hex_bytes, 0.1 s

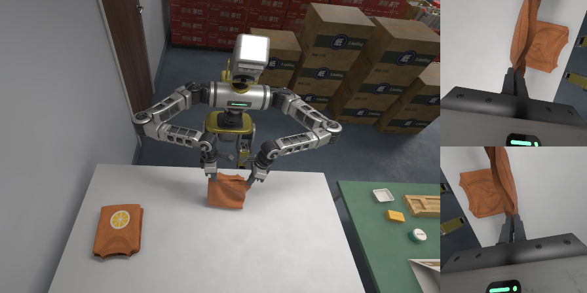R 60 875 510, 20 96 -20, -5 -19 -98, 5. L 219 879 500, -22 96 -18, 5 19 98, 3. Base. Camera 1892, 8 78 62, 100 -10 0

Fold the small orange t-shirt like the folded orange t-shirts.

7FF8187F6813800811FC07FA7E27EC7E9802807FED800800800
